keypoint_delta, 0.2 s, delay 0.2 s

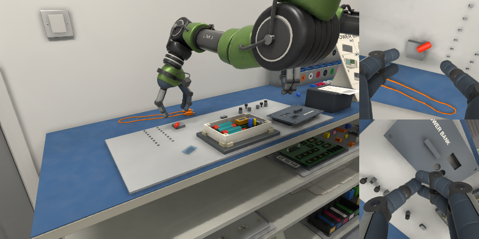R 360 203 749, 0 100 0, -3 0 -100, 0, tips 0 -6 145, 12 4 146, -12 3 146. L -30 229 689, 4 98 17, -84 13 -53, 56, tips 0 38 146, 12 -35 147, -12 -36 147. Base. Camera 308, -3 36 93, 100 7 0

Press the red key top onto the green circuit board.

R500500500t500503499i500498500m500498499 L496503483547494542468491520t500480500i500518500m500520500 B500500500
